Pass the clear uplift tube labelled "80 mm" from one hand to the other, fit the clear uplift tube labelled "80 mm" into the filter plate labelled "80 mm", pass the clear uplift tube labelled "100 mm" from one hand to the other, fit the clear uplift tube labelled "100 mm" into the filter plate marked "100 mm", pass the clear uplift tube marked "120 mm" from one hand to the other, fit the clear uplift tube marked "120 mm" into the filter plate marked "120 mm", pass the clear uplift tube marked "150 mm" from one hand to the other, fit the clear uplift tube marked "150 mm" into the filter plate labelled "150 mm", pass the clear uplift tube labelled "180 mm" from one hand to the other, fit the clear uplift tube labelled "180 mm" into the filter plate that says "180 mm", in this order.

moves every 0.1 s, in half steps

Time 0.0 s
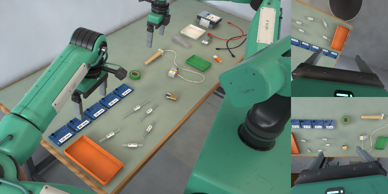C543 R520647499500600500544500590110e613584484 L469647395500600500455500410110e439614310

R502498496500500500460 L502498496500500500460
R499502493498498504460 L506508500500498500460e501496503
R495512487495496511460 L513524505500494500460e503488503
R491528479490492524460 L525548513500486500460e504496512
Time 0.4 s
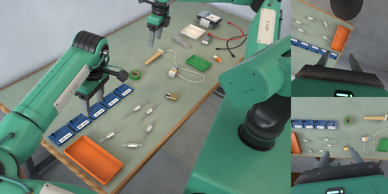C543 R519650497494600498542504591058e614586485 L470651396500600500458500409054e440613310

R488546467483488536471 L537576522500478500476e503522529
R483556458477484545500 L546598530500474500500e503542540
R478558454476484548500 L549606533500472500500e505548545
R477558451477484551500 L548608531502470501500
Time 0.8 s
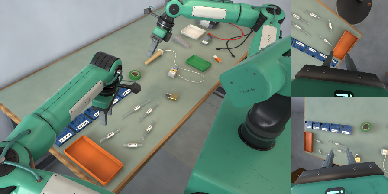C543 R515662489464591480526530592040e627610490 L480672403500600499477499403040e441619318

R478556450477482551500 L549608529502470501500
R481556451475482550500 L551608530500472500500
R482554454476484548500 L550606531500472500500
R484554454477484549500e519660458 L547600528502472501500
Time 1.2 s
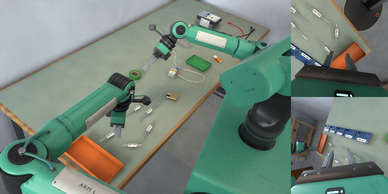C543 R511673481440570462502549587040e635650488 L489693409500600499496499400040e444632329

R485550453477484549500 L542592524503476499500
R489542459481486540500 L532574517503482499500
R491530470486490529500 L518550509502490501500
R496516483491494516500 L507526503
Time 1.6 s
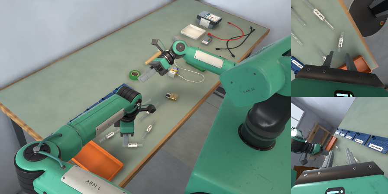C543 R508683473427542446476558578040e636676477 L496710414500600500510500401040e448641335

R499504491497498507500 L501510498
R502498496
R502498496500500500500
L501498498
hold
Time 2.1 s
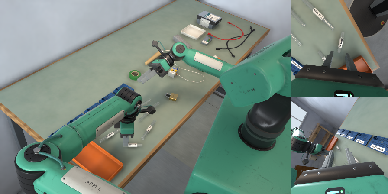C543 R508683472427541446475558578040e636679476 L496711414500600500510500401040e448642336

hold
hold
L502498496
R502494494 L502496494
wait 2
